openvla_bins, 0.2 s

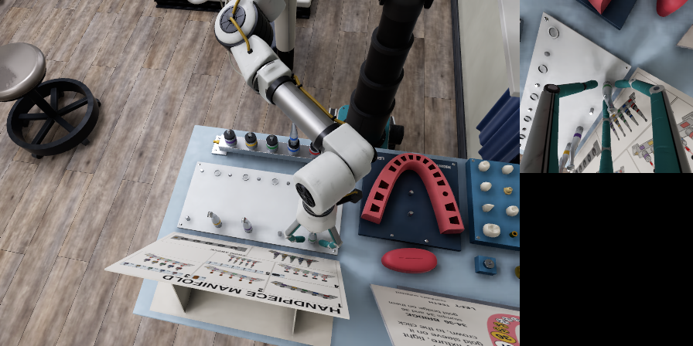R 125 147 848, 8 45 89, -20 88 -43, 39, tips 0 -26 199, 22 13 199, -22 13 199. Base. Camera 868, -8 -45 -89

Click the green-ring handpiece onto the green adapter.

129 131 135 128 128 128 57 128 128 128 128 128 128 128 128 128 128 128 128
